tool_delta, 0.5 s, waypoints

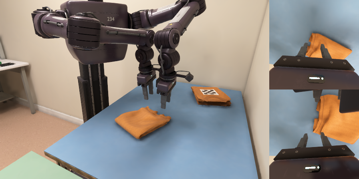R 70 332 765, 12 99 10, -51 15 -85, 46. L 140 331 669, 4 99 16, -50 16 -85, 46. Base. Camera 431, 0 37 93, 100 0 0

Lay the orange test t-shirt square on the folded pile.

R476564491499500500497 L477557494498500502503 B500500500
